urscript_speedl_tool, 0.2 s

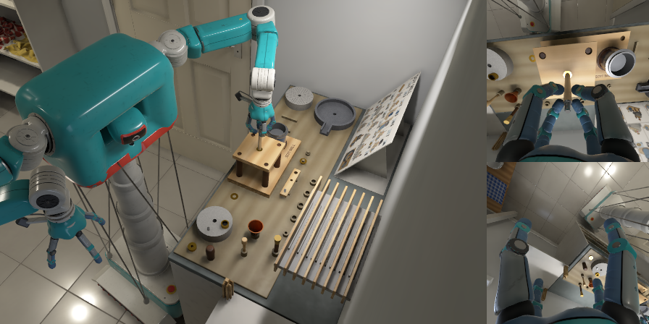R -383 907 525, 0 100 0, 61 0 79, 126, tips 0 -73 123, 72 0 123, 0 72 123, -72 0 123. L 67 1033 1030, 0 100 0, -20 0 98, 21, tips 0 17 123, 17 0 123, 0 -17 123, -17 0 123. Base. Camera 1279, 1 76 65, 100 -1 0

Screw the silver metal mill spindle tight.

speedl(in_tool([0.000, 0.000, 0.000, 0.00, 0.00, 0.00]), a=5) # right
rq_move(0) # right
set_thumb([0.000, 0.000, 0.000]) # right
set_index([0.000, 0.000, 0.000]) # right
set_middle([0.000, 0.000, 0.000]) # right
set_ring([0.000, 0.000, 0.000]) # right
speedl(in_tool([0.003, -0.001, -0.003, -0.01, 0.01, -1.05]), a=5) # left
rq_move(212) # left
set_thumb([0.000, 0.000, 0.000]) # left
set_index([0.000, 0.000, 0.000]) # left
set_middle([0.000, 0.000, 0.000]) # left
set_ring([0.000, 0.000, 0.000]) # left
set_base([0.000, 0.000, 0.00])
